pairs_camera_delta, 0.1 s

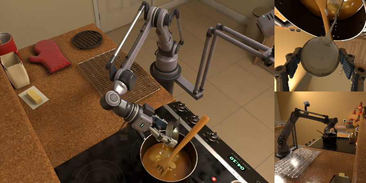R 109 143 826, 81 49 33, -8 -46 88, 77. Camera 869, -1 -68 -73

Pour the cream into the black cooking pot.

position x=-5 y=+0 z=+0 rotation rx=+0.5 ry=+6.2 rz=-5.8 grip=-11
